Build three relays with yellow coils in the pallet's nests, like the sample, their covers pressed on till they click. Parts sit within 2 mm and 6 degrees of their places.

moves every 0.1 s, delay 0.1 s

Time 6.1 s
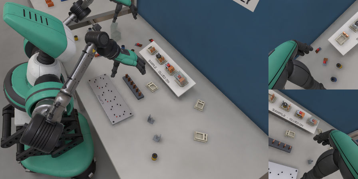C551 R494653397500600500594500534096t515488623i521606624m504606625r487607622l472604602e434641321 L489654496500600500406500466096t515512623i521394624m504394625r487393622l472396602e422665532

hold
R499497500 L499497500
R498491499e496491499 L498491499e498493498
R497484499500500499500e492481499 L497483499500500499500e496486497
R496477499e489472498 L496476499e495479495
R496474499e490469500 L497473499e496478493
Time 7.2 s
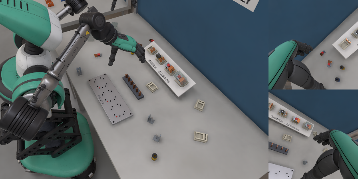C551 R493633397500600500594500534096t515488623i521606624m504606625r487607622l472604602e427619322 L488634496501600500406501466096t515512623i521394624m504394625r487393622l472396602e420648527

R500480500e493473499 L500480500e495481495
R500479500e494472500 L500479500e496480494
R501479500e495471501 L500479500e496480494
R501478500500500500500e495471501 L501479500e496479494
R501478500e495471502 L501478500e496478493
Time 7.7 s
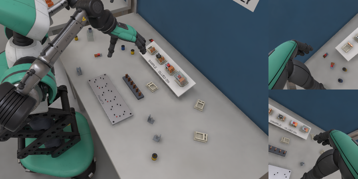C551 R493623397501600501594499534096t515488623i521606624m504606625r487607622l472604602e424605322 L488624496502600501406502466096t515512623i521394624m504394625r487393622l472396602e417638524

R500479500e496473501 L500479500e496479494
R500480500e497473501 L500480501499500501500e497480494
R501478501500500500500e497473502 L501480500e498480492
R501479500e497473502 L502480501e498481492
R501482500e498475501 L502483500e498483493
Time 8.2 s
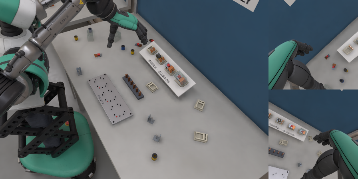C551 R494612397500600501594500534096t515488623i521606624m504606625r487607622l472604602e422591323 L488614496500600500406500466096t515512623i521394624m504394625r487393622l472396602e416628520

R501487501500500500500e498476500 L501486500e498486495
R502492501e500484501 L501492500e500494495
R502498500500500501500e501493501 L501498501e502500496
Re502501500 L502502501500500501500e503503497
R501499500
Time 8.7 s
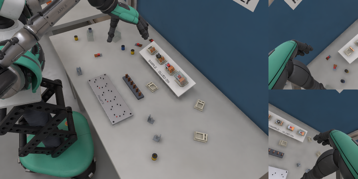C551 R494609397499600500594501534096t515488623i521606624m504606625r487607622l472604602e422584323 L489610496500600500406500466096t515512623i521394624m504394625r487393622l472396602e416625518

L500498500
hold
hold
Rm500497500
Ri498500500m500480498r500487501l500497502
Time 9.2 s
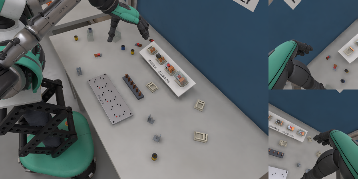C551 R494609397499600501594500534096t515488623i521606624m504606625r487607622l472604602e422584323 L489610496500600500406500466096t515512623i521394624m504394625r487393622l472396602e416625518

Ri496500500m501453483r500460494l502476507
Ri495500500m502445459r502439468l506444494
Rm502462454r503450451l507440465
Ri498500500m501485468r502477453l504463454
Rr501496475l501492467
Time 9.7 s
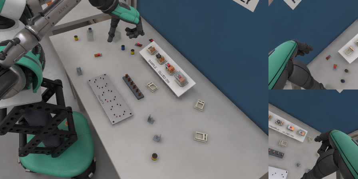C551 R494609397499600501594500534071t515488623i516605624m506544576r490540571l478538568e422584323 L489610496500600500406500466096t515512623i521394624m504394625r487393622l472396602e416625518

Rr500500491l500501486
Rt500501500i500499500l501501494 Lt500499500i500501500m500501500r500501500l500501500
R504508504500499500500t500506501i500493501l501500497 L493505505t500494501i500506501m500507500r500507500l500505503e491503511
R510520509500498500500t500511501i500489501 L483513512500502500500t500489501i500511501m500512500r500512500l500508504e482507523
R514534515500496500500t500515501i500486501 L474521520500503500500t500485501i500514501m500512500r500512500e466510537
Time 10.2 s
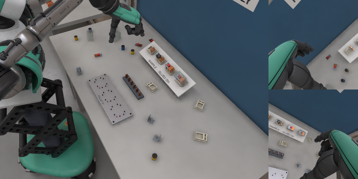C551 R497614399499600501593501536058t515496624i516596625m506543575r490540566l479539560e423584323 L485614499500600500405500468085t515503624i521404625m504403625r488403622l472402606e413626522

R516543519500495499500t500513500i500486500 L469527524500504500500t500487500i500512500m500512500r500512500l501507503e457510541
R518548520500495499500t500512500i500488500 L466529526500504500500t500488500i500511500m500512500r500512500l501507503e446507542
R518551519500495500500t500507500m500500499r500500499 L463531525499504500500t500487500i500511500m500512500r500512500l500511503e442507537
R519550518500495500500t500502500i500499500 L462530525499504500500t500487500i500512500m500512500r500512500l500514502
R519550517501495499500t500505500i500495500 L463530525499504501500t500498500i500501500m500501500r500505500l500509500
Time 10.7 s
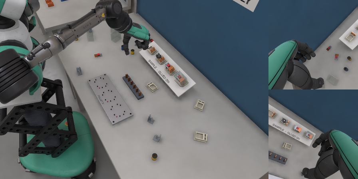C551 R505636408499600500590501544038t515510624i516582625m506543574r490540566l479539560e433586328 L469627511501600500404501473050t515485624i521421626m504420625r488420622l473416610e387631541

R519549517501495499500t501516499i501484499m501500498r500501498l500500498 L464530527500504501500t500489498i500505499m500503499r500505500l500507499
R519547518501494499500t500502500i499500500m501500500r500500501l500500501e525511516 L465530528500504500500t499500500i500503500m500504500l500499500
R520546518500495499500m500500501r500500501l500500501e528517515 L464530528500504500500t500498500m500505500r500503500l500502500
R519547518500495499500l500500501e530521515 L463529528500504501500t500499500i500501500m500500501l500502500
R519548518501495500500i500503500e530525515 L463526528500504501500t501485497i500507498m500502499
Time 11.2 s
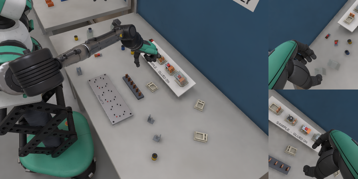C551 R515661417499600499586501552034t515513624i515581625m506543574r490540566l479539560e446593336 L451643524501600501402501480041t515481624i521425625m504424625r488425622l473422609e357636547

R520550519501494499500e530529516 L463526528499504500500t500499500i500501500m500501500
R520552520501495499500e529531519 L463528527499504500500t500504501m500502500
R520551520501495499500e526528523 L463529528500504500500i500497501
R516548516501496499500 L463530527500504500500
R512544512501497499500 L462529526500504500500
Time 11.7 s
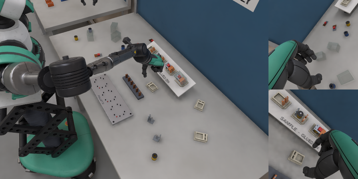C551 R525689427499600500580501560035t515512624i515582625m506543574r490540566l478539560e460606347 L431659539501600500401501488039t515480624i521426625m504426625r488425622l472423609e324624537

R507539506 L467525523500503500500
R504535502 L474520519500503500500
R502527499 L485513513
R500520499
R500510499
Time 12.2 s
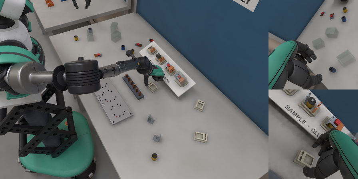C551 R526702428500600500580500560035t515512624i515582625m506543574r490540566l478539560e464613352 L421666546501600500400501492039t515480624i521426625m504426625r488425622l472423609e314620530

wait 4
L500500500
hold
R501499500
hold
hold
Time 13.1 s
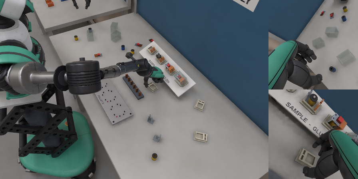C551 R526703428500600500580500560035t515512624i515582625m506543574r490540566l478539560e464613352 L421666546501600500400501492039t515480624i521426625m504426625r488425622l472423609e314620530

R500505499500499500500
R500510499
R501513499
R501512500
hold
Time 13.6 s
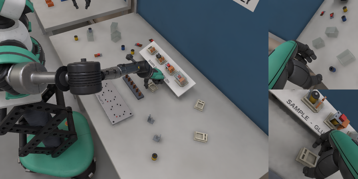C551 R526708428500600500579500561035t515512624i515582625m506543574r490540566l478539560e465615353 L421666546501600500400501492039t515480624i521426625m504426625r488425622l472423609e314620530

R500502500
hold
Rt500504500i500497500
Rt500506500i500495500
Ri500495500
Rt500504500i500495500
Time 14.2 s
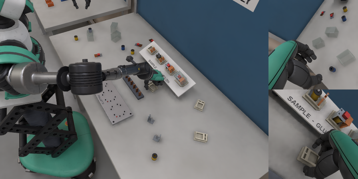C551 R526708428500600500579500561029t515516624i515578625m506543574r490540566l478539560e465616353 L421666546501600500400501492039t515480624i521426625m504426625r488425622l472423609e314620530

Rt500504500i500495500
Ri500495500
Rt500504500i500495500
Rt500504500i500495500
Rt500504500i500495500
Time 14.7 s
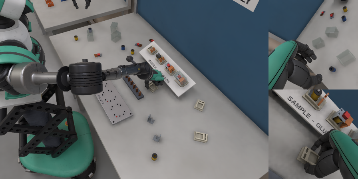C551 R526708428500600500579500561020t516522624i515571625m506543574r490540566l478539560e465616353 L421666546501600500400501492039t515480624i521426625m504426625r488425622l472423609e314620530

Rt500504500i500495500
Rt499502499i500497499
Rt500508498i501492498m500500498r500500498l501500498
Rt501513497i502487497m500500497r500500497l501500497
Rt501514497i501487497m500500497r500500497
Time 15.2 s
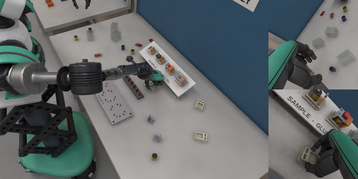C551 R526708428500600500579500561017t515524624i516568625m506543573r490540564l479539558e465616353 L421666546501600500400501492039t515480624i521426625m504426625r488425622l472423609e314620530

Rt501514497i501486497m500500497r500500497l501500497
Rt501515497m500500497r500500497
R499500500m500500497r500500497l500500498
Rm500500497r500500497l500500498
R500499499
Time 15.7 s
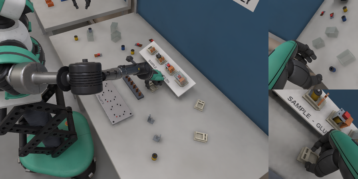C551 R526708428500600500579500561016t515524624i515568626m506543568r490540560l479539554e465615353 L421666546501600500400501492039t515480624i521426625m504426625r488425622l472423609e314620530

R500493499i502486496m500500497r500501497l500501498
R500484500
R499471500m500500497l500501498
R497461500
R498454501m500501498r499501499l500501499
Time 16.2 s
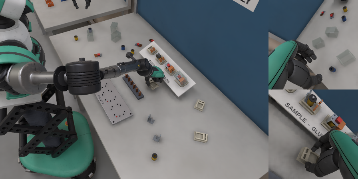C551 R526696428500600500579500561016t515524624i515568625m506543564r490541557l478541552e463611350 L422666546501600500400501492039t515480624i521426625m504426625r488425622l472423609e314620530

R499452503
R501452502
R501453501m500501500r500502499
R501459499
R500467499
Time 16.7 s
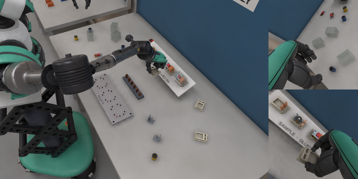C551 R526675428500600500579500561017t515524624i515568625m506545563r490543556l478541551e458604346 L421666546501600500400501492039t515480624i521426625m504426625r488425622l472423609e314620530

R500481499
hold
hold
R500500500
hold
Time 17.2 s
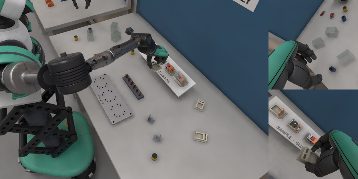C551 R526670428500600500579500561017t515524624i515568625m506545563r490543556l478541551e458602346 L422666546501600500400501492039t515480624i521426625m504426625r488425622l472423609e314620530

hold
hold
R499500500
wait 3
B500498501
B499494506
B498487512
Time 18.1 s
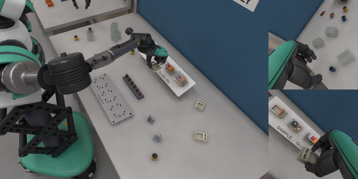C551 R526670429500600500579500562017t515524624i515568625m506545563r490543556l478541551e458602345 L420666546501600500400501490039t515480624i521426625m504426625r488425622l472423609e314620529

B498480519
B498472525
B497466531
B496460536
B496455541
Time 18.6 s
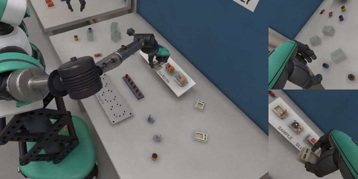C551 R529670429500600500572500569017t515524624i515568625m506545563r490543556l478541551e468602340 L412666535501600500402501480039t515480624i521426625m504426625r488425622l472423609e308620509

B496449546
B495445551
B495441554
B495438556
B496436557
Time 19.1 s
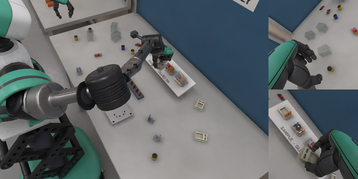C551 R532670430500600500560500580017t515524624i515568625m506545563r490543556l478541551e489602332 L399666515501600500406501465039t515480624i521426625m504426625r488425622l472423609e301620470

B496436558
B496436558
B495437558
B495438557
B495441554
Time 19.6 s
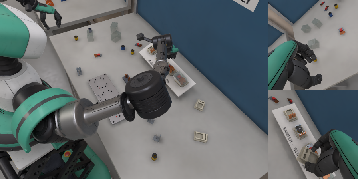C551 R536670433500600500542500591017t515524624i515568625m506545563r490543556l478541551e514602328 L389666489501600501416501446039t515480624i521426625m504426625r488425622l472423609e302620425

B496444551
B496448547
B496453543
B496458538
B496464533
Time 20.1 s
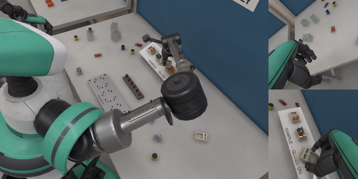C551 R540671435500600500527500596017t515524624i515568625m506545563r490543556l478541551e534602329 L385666468500600501425501434039t515480624i521426625m504426625r488425622l472423609e309620390

B497471526
B498478520
B499485514
B499492507
hold
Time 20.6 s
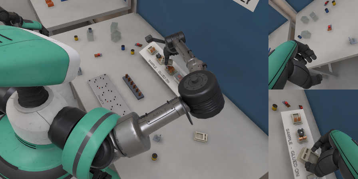C551 R541671437500600500521500598017t515524624i515568625m506545563r490543556l478541551e542602330 L385666459500600501430501429039t515480624i521426625m504426625r488425622l472423609e313620377

hold
hold
hold
hold
R494500493500492500500
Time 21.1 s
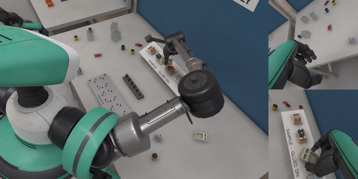C551 R541671437500600500520500598017t515524624i515568625m506545563r490543556l478541551e542602330 L385666459500600501430501429039t515480624i521426625m504426625r488425622l472423609e313620377

R485501487500483500500
R478503481500476500500
R475506479500472500500
R474509478500469500500
R474511479499469501500
